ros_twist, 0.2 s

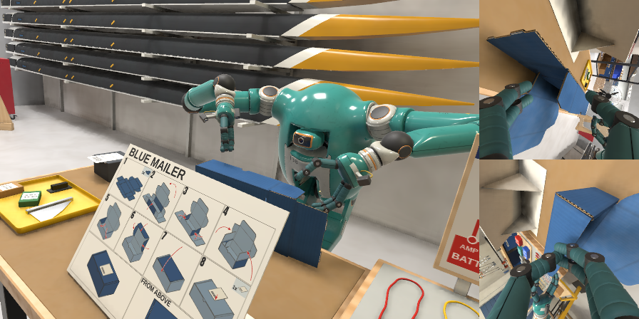R 537 -75 215, 46 52 -72, -68 -31 -66, 0, tips 0 -1 143, 12 1 145, -12 2 144. L 544 212 173, 53 -62 -58, 37 -44 81, 82, tips 0 50 145, 12 -49 147, -12 -49 147. Base. Camera 1250 510 465, -77 -57 -29, -62 78 10

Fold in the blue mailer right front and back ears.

right_twist: {linear: {x: 0.142, y: 0.125, z: -0.009}, angular: {x: -0.11, y: -0.54, z: 0.50}}
right_gripper: {position: 0.000}
right_thumb: {thumb_x: 0.000, thumb_y: -0.060, thumb_z: 0.038}
right_index: {index_x: 0.000, index_y: 0.050, index_z: 0.032}
right_middle: {middle_x: 0.000, middle_y: 0.050, middle_z: 0.026}
left_twist: {linear: {x: 0.000, y: 0.000, z: 0.000}, angular: {x: 0.00, y: 0.00, z: 0.00}}
left_gripper: {position: 0.082}
left_thumb: {thumb_x: 0.000, thumb_y: 0.000, thumb_z: 0.000}
left_index: {index_x: 0.000, index_y: 0.000, index_z: 0.000}
left_middle: {middle_x: 0.000, middle_y: 0.000, middle_z: 0.000}
cmd_vel: {linear: {x: 0.000, y: 0.000}, angular: {z: 0.00}}
